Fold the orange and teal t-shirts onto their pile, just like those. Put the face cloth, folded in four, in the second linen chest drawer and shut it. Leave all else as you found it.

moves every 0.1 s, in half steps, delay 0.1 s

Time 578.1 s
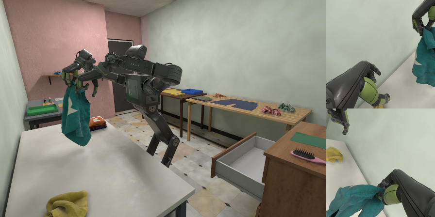C515 R356528501482598493456485411000t514539624i522552626m502549625r488547621l472549610e349507595 L404532449471595509591525533039t515490624i515416626m506456574r490460566l478461560e514512456

hold
L502498503
hold
hold
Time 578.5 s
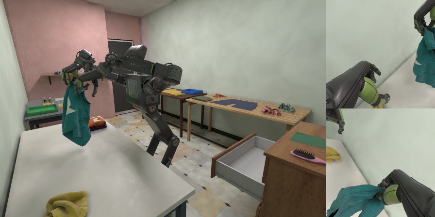C515 R356528501482598493453485413000t514539624i522552626m502549625r488547621l472549610e349507595 L403533449470595509590525535039t515490624i515416626m506456574r490460566l478461560e514512456

hold
hold
hold
R499498506498508497500 L498496511504496502500
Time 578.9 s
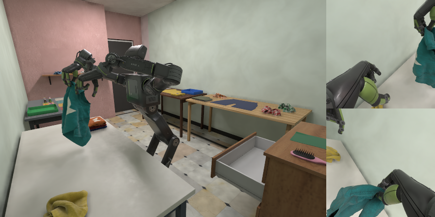C515 R356528501482598493453485413000t514539624i522552626m502549625r488547621l472549610e349507595 L404533449470595509590525535039t515490624i515416626m506456574r490460566l478461560e514512456

R495498506496516495500 L496496518508494504500
R493498508496520495500 L495496524511492505500
R491498509496522495500 L495496524512490506500
R491500509495526494500 L493496525512488506500
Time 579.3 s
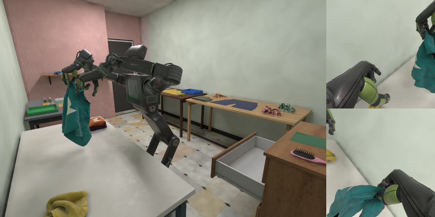C515 R355528501485599493443485419000t514539624i522552626m502549625r488547621l472549610e349507594 L402532452467593513588525541039t515490624i515416626m506456574r490460566l478461560e514512456

R491500509495526494500 L493496528513488508500
R491500509495528494500 L494496529513488508500e498508497
R490498510495530494500 L494496529514488509500
R490498510494532492500 L494496532516486508500
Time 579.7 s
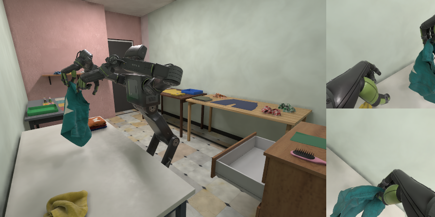C515 R353528502488599493427486433000t514539624i522551626m502549625r488547621l472549610e350506593 L401532458460590519582526551039t515490624i515416626m506456574r490460566l478461560e515512456

R491498511494532492500 L492496533516486508500
R491500511494532492500 L490496534517486510500
R488500511494534492500 L492496533517486510500
R487500509494534492500 L493496535517484510500
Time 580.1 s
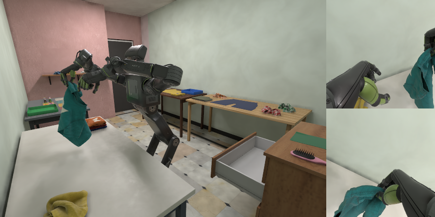C515 R350529504492599491412488453000t514539624i522551626m502549625r488547621l472549610e351505591 L398531464452584525574524563039t515490624i515416626m506456574r490460566l478461560e515513456

R490500510494534492500e508492487 L492496536517484510500
R490500510496536491500m503489494e511488487 L492496536517484510500
R488498511496536491500e511484492 L492496536517484510500
R488500511494534492500e512480493 L492496536517486510500
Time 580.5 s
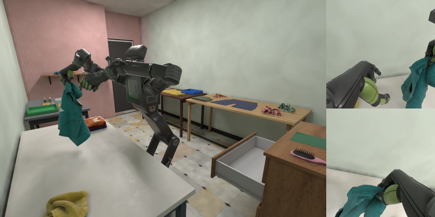C515 R348529505496599489403493479000t514539624i522551626m502549625r488547621l472549610e353504589 L396531471443577529564520574039t515490624i515416626m506456574r490460566l478461560e514511456

R491498511494534492500e515476497 L492496536517486510500
R491500511494532492500e515476497 L492498536519486509500
R490498510494532492500e515476497 L492496533517486510500
R490500510494532492500e515476494 L492496533517486510500
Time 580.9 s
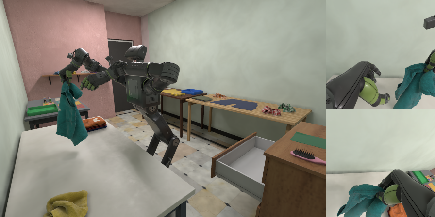C515 R346529507498599485400499503000t514539624i522551626m502550625r488547621l472549610e355499588 L394530478435569532555513582039t515490624i515416626m506456574r490460566l478461560e511509456

R491500509496530491500e516478495 L494496532516486508500
R491498509494528492500e518478494 L492496530516486508500
R493498510495526494500e516480495 L494498529513488508500
R493498510495524494500t507539478e515482494 L494498529513490508500
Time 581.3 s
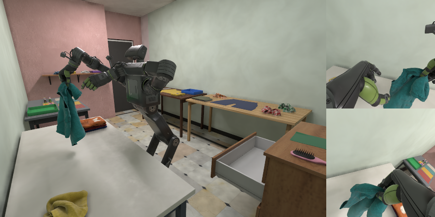C515 R343530508500598481403505526000t513539624i522551626m502550625r488547621l472549610e359494587 L392529484427560533545507589039t515490624i515416626m506456574r490460566l478461560e506506455

R493498508495524494500e511490492 L494496526512490506500
R493500508496522495500 L495496524509490506500
R494500509496518495500 L495496521509492506500
R498500507498510497500 L498498514
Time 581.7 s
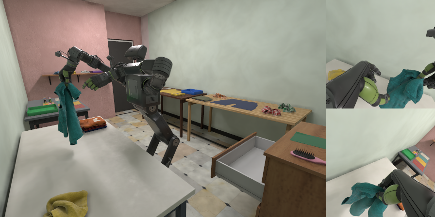C515 R342530509501598478410510541000t513539624i522551626m502550625r488547621l472549610e361491586 L391529489422554531538501592039t515490624i515416626m506456574r490460566l478461560e501503456

hold
L502498503500500500500
hold
hold
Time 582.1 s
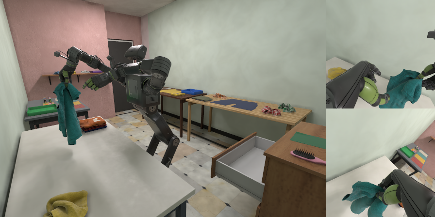C515 R342530509501597478411511544000t513539624i522551626m502550625r488547621l472549610e361492585 L391529490421553532537500593039t515490624i515416626m506456574r490460566l478461560e500502456

hold
hold
hold
hold
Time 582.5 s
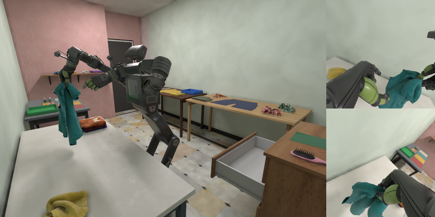C515 R342530509501597478411511544000t513539624i522551626m502550625r488547621l472549610e361492585 L391529490421553532537500593039t515490624i515416626m506456574r490460566l478461560e500502456

R501496504500502500500
hold
R501498504500500500500
hold
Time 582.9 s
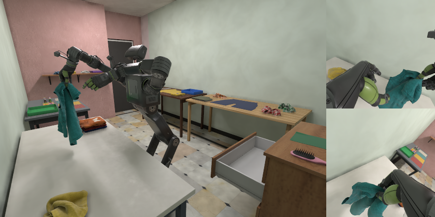C515 R342530509501598478411511544000t513539624i522551626m502550625r488547621l472549610e361492585 L391529490421553532537500593039t515490624i515416626m506456574r490460566l478461560e500502456

hold
hold
hold
hold
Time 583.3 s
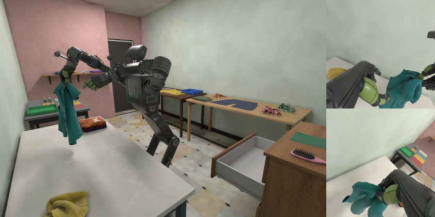C515 R342530509501598478411511544000t513539624i522551626m502550625r488547621l472549610e361492585 L391529490421553532537500593039t515490624i515416626m506456574r490460566l478461560e500502456

hold
hold
hold
hold
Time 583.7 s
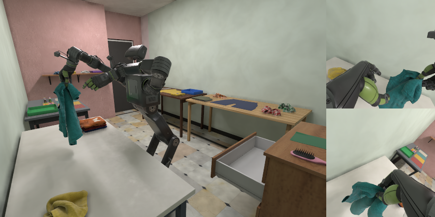C515 R342530509501598478411511544000t513539624i522551626m502550625r488547621l472549610e361492585 L391529490421553532537500593039t515490624i515416626m506456574r490460566l478461560e500502456

hold
hold
hold
hold
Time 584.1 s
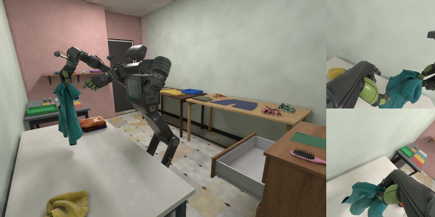C515 R342530509501598478411511544000t513539624i522551626m502550625r488547621l472549610e361492585 L391529490421553532537500593039t515490624i515416626m506456574r490460566l478461560e500502456

hold
hold
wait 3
R497500502500508500500
R492502503500518500500
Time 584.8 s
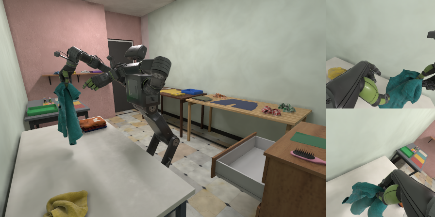C515 R342530509501598478411511544000t513539624i522551626m502550625r488547621l472549610e361492585 L391529490421553532537500593039t515490624i515416626m506456574r490460566l478461560e500502456

R491504504500524500500
R491506504500528500500e515496479
R490508503500530500500e521490475
R488504504498532501500e517498473 L501498504
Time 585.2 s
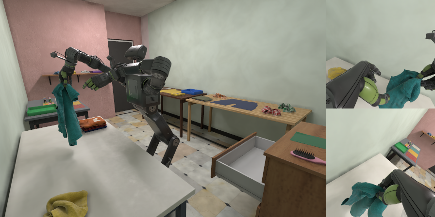C515 R339532509498598478419511558000t513539624i522551626m502550625r488547621l472549610e363492581 L390529490421553532537500593039t515490624i515416626m506456574r490460566l478461560e500502456

R488506504500532500500e513508471
R488508504499532498500e512512469
R488508504500530500500e515508469
R488506504500528500500e518506470
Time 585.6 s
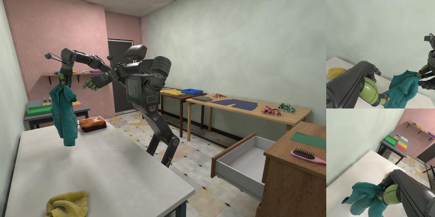C515 R336533509493598479436511576000t513539624i522551626m502550626r488547621l472549610e366492576 L391529490421553532537500593039t515490624i515416626m506456574r490460566l478461560e500502456

R491502504500526500500e517506473
R492502503500522500500
hold
R498500504
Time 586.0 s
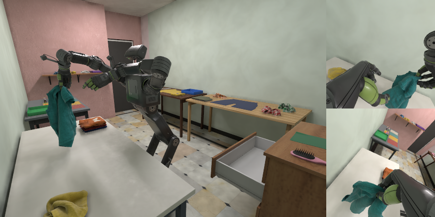C515 R334535509489598481451511587000t513539624i522551626m502550626r488547621l472549610e369493570 L391529490421553532537500593039t515490624i515416626m506456574r490460566l478461560e500502456

hold
hold
hold
hold
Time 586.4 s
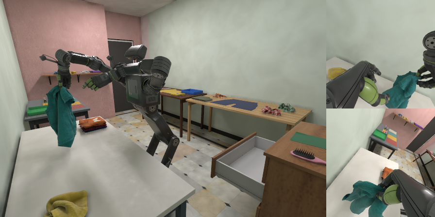C515 R334535509489598482452511587000t513539624i522551626m502550626r488547621l472549610e369494570 L390529490421553532537500593039t515490624i515416626m506456574r490460566l478461560e500502456

hold
hold
hold
hold
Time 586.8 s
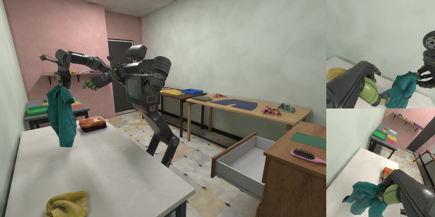C515 R334535509488598482452511587000t513539624i522551626m502550626r488547621l472549610e369494570 L391529490421553532537500593039t515490624i515416626m506456574r490460566l478461560e500502456

hold
hold
hold
hold
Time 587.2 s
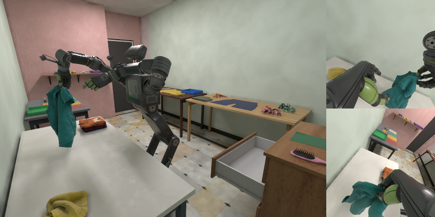C515 R334535509489598482452511587000t513539624i522551626m502550626r488547621l472549610e369494570 L391529490421553532537500593039t515490624i515416626m506456574r490460566l478461560e500502456

hold
hold
hold
hold
L489508505498498507500
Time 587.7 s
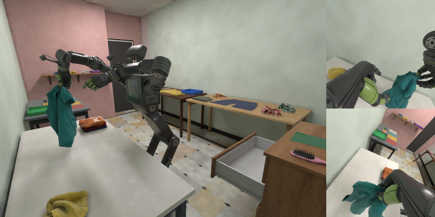C515 R334535509489598482452511587000t513539624i522551626m502550626r488547621l472549610e369494570 L391529490421553532537500593039t515490624i515416626m506456574r490460566l478461560e500502456

L477518509492498513500
L467524512490498517500
L464524512491496521500e435530483
R501498504 L461528514491496524500e425548478
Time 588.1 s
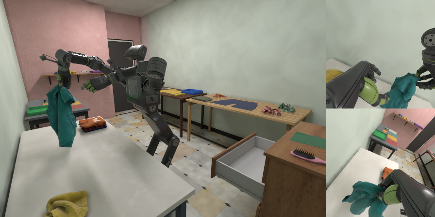C515 R334535509488598482452511587000t513539624i522551626m502550626r488547621l472549610e369494570 L386532491417548528536507593039t515490624i515416626m506456574r490460566l478461560e493503454

L459532515489498525500e420560482
L456532515489498525500e419572485
L456532515487496527500e420586489
L458532513487496527500e427590499
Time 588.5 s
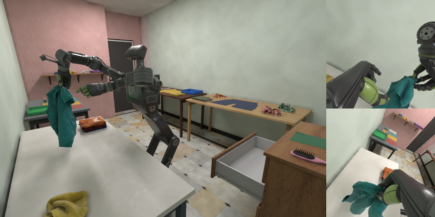C515 R334535509488598482452511587000t513539624i522551626m502550626r488547621l472549610e369494570 L377539493409535523532520593039t515490624i515416626m506456574r490460566l478461560e476515450

L456534515489496525500e437588502
L459530512491496524500e446582507
L464526512489496523500e458574511
L469526512490498520500e468572514
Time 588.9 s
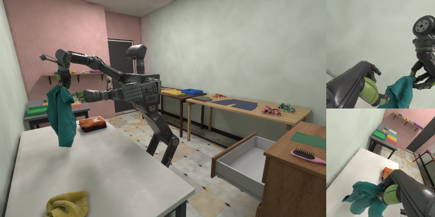C515 R334535509488598481452511587000t513539624i522551626m502550626r488547621l472549610e369493570 L367546495404519518524533591039t515490624i515416626m506456574r490460566l478461560e463533451

L474520512492498516500e475566516
L485508506495498511500
hold
hold
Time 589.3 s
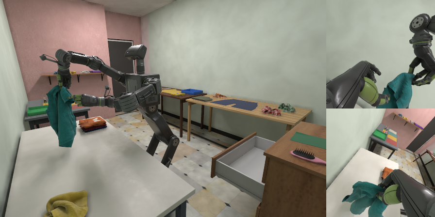C515 R334535509488598481452511587000t513539624i522551626m502550626r488547621l472549610e369493570 L361550497402509516518540590039t515490624i515416626m506456574r490460566l478461560e457546453

hold
hold
L501498504
L495498506
L487498509e489512505
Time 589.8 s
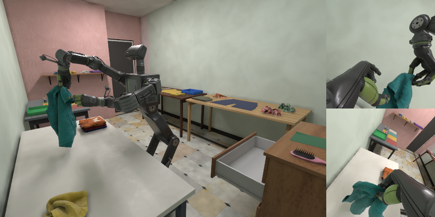C515 R334535509489598481452511587000t513539624i522551626m502550626r488547621l472549610e369494570 L361550497402509516518540590039t515490624i515416626m506456574r490460566l478461560e457546453

L481496514e486520508
L475494516e483524510
L472490516500502500500e483530515
L472492513e486534515
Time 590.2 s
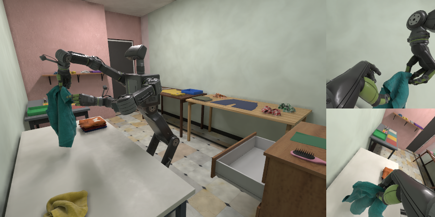C515 R334535509489598482452511587000t513539624i522551626m502550626r488547621l472549610e369494570 L357550499402509516518541590039t515490624i515416626m506456574r490460566l478461560e454549455

L474488512e485526513
L476486508e482514513
L479484508e485512511
L482484506e487508509
